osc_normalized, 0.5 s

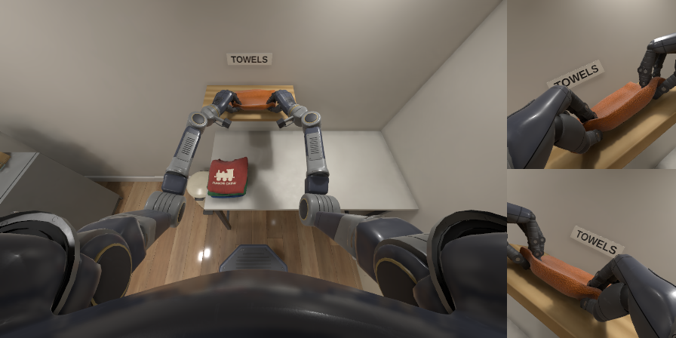R 721 -72 359, 54 47 -70, 70 22 68, 5, tips 16 33 125, 19 53 126, 3 52 127, -12 50 121, -28 49 110. L 721 67 358, 53 -46 -71, -70 23 -68, 6, tips 16 -32 125, 21 -52 126, 5 -53 127, -12 -46 120, -28 -61 109. Base. Head 0 60. Camera 101 0 865, 50 0 -87, 0 -100 0

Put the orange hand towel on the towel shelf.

[0.017, 0.018, 0.043, 0.000, 0.000, 0.000, 0.09, -0.026, -0.311, 0.081, 0.007, 0.285, 0.053, -0.001, 0.198, 0.022, 0.000, 0.173, 0.010, -0.006, 0.155, 0.006, 0.017, -0.025, 0.040, 0.000, 0.000, 0.000, 0.05, -0.021, 0.305, 0.074, 0.007, -0.287, 0.043, -0.008, -0.230, 0.021, 0.000, -0.170, 0.010, 0.001, -0.109, 0.008, 0.000, 0.000, 0.000, 0.000, 0.000]
